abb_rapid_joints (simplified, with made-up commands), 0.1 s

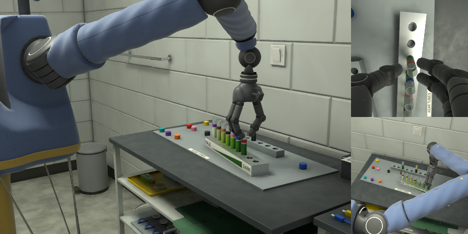R joints 128 56 -132 111 -75 17 -28, 677 -437 135, -4 1 -100, -98 22 4, 25, tips 0 -24 177, 15 22 178, -15 25 178. Torso joints 629. Camera -297 -1522 523, 52 83 -22, 84 -54 -3
MoveAbsJ [127.5,56.1,-132.0,111.3,-75.3,16.9,-28.0], v10, fine, tool0;
g_MoveTo 24.7;
Set_thumb [0.0,-23.8,176.7];
Set_index [15.2,22.2,178.1];
Set_middle [-15.2,24.7,178.0];
Set_torso [628.6];

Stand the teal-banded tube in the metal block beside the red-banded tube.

MoveAbsJ [128.0,54.5,-130.7,110.4,-76.3,18.6,-27.4], v150, fine, tool0;
g_MoveTo 31.8;
Set_thumb [0.0,-27.6,176.6];
Set_index [15.2,26.5,178.1];
Set_middle [-15.2,26.4,178.0];
